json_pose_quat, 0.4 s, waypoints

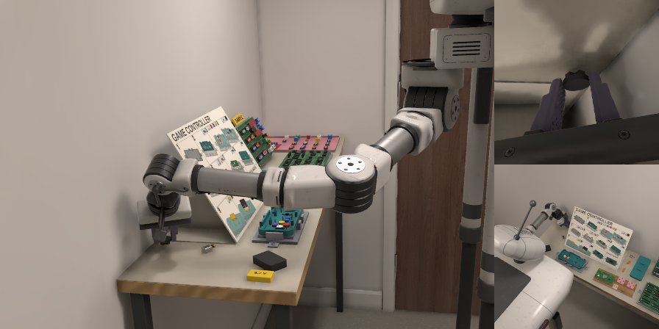R 827 235 34, 29 -50 -82, 86 50 0, 28. Base. Camera 328 1249 483, 27 -93 -25, -96 -26 -6
{"arm": {"position": [0.827, 0.235, 0.034], "rotation": [0.263, 0.476, 0.826, -0.149], "gripper": 0.028}, "base": [0.000, 0.000, 0.000]}

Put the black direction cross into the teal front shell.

{"arm": {"position": [0.772, 0.253, 0.051], "rotation": [0.227, 0.635, 0.711, -0.199], "gripper": 0.025}}
